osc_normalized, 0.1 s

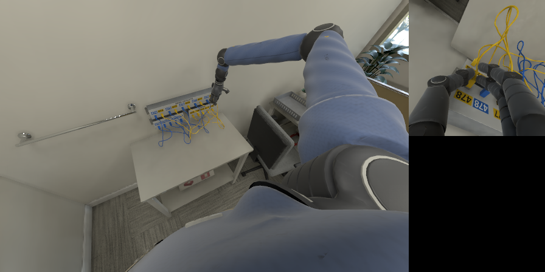R 885 -522 242, 21 0 -98, -49 86 -10, 3, tips 0 -16 177, 15 11 179, -15 9 178. Base. Head -27 51. Camera 125 -44 915, 56 -28 -78, -45 -89 0

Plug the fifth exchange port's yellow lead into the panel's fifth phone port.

[0.023, 0.001, 0.001, 0.000, 0.000, 0.000, 1.00, 0.000, 0.000, 0.000, 0.000, -0.010, 0.001, 0.000, 0.008, 0.000, 0.000, 0.000, 0.000, 0.000, 0.000]
